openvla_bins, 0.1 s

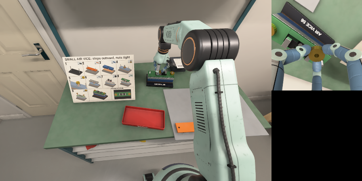R 155 -130 803, 0 62 79, -100 7 -5, 24, tips 0 -20 146, 17 10 146, -17 10 146. Base. Head -5 52. Camera 700, 0 -62 -79

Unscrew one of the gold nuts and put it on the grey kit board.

134 135 128 128 155 160 17 128 128 128 128 128 128 128 128 128 128 128 128 128 128
